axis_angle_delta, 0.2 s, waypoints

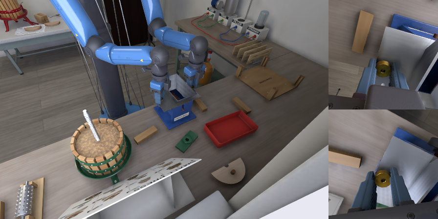R 518 -21 154, 0 1 -100, -40 92 0, 26. L 555 159 155, 0 0 -100, -12 -99 0, 26. Base. Camera 964 -403 718, -50 46 -74, 66 75 2

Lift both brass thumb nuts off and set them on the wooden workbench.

right position: 0.0 0.0 0.0; rotation: 0.00 0.00 1.00 11.5; gripper: 0.0
left position: 0.0 0.0 0.0; rotation: 0.00 0.00 1.00 11.5; gripper: 0.0
base: 0.0 0.0 0.0
